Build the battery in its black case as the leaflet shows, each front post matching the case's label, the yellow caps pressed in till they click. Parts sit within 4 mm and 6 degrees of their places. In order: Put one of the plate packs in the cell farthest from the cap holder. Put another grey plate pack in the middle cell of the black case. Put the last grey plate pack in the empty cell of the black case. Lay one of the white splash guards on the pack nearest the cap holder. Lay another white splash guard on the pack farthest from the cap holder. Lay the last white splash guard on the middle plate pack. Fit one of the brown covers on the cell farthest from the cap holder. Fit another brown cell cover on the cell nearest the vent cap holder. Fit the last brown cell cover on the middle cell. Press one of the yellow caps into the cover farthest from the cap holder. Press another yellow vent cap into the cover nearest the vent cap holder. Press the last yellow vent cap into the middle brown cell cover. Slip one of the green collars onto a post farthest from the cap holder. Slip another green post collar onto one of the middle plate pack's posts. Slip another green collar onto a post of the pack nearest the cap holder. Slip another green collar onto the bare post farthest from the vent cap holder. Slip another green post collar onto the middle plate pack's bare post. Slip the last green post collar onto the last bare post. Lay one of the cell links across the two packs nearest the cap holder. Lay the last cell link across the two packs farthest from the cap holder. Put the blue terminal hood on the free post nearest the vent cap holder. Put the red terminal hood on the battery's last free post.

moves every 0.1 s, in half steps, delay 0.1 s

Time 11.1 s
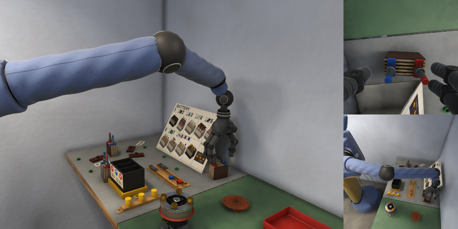C513 R557613530500600500410500457093t500442677i515557678m485557678e492498444

R496546499
R497536497
R499524499
R497512500i500499500
Rm500498500
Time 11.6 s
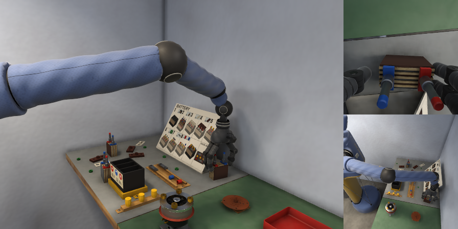C513 R557624530500600500410499457094t500442677i515558678m485558678e493505445

Ri500498500
hold
Rt500503500i500499500m500499500
R497494500t500511500i500499500m500499500
Ri500501500m500499500
R497494500t500511500i500501500m500499500
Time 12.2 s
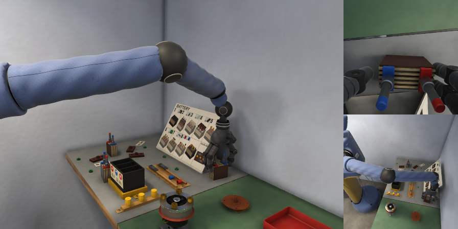C513 R557624530500600500410500457088t500448677i515558678m485558678e494505444

R497494500t500501500i500497500m500497500
Rt500510499i500487500m500488500
Rt500521495i500477498m500477498
Rt500531492i500471497m500471497
R497496500500498500500
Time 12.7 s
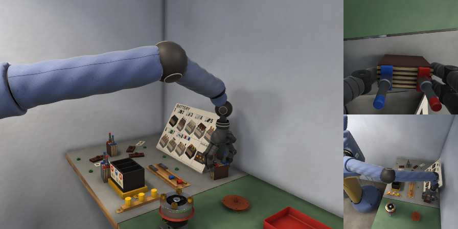C513 R557624530500600500410500457075t500456676i515554678m485554678e494505444

Rt500535489i500468495m500468495
hold
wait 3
R497494497
R497492497
R497488497
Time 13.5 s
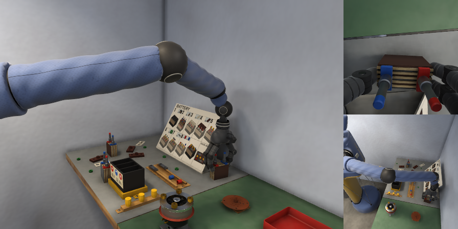C513 R557624530500600500410500456074t500457676i515553678m485553678e494505444

R497482500
R496476501
R494470500
R496470499
R496472499
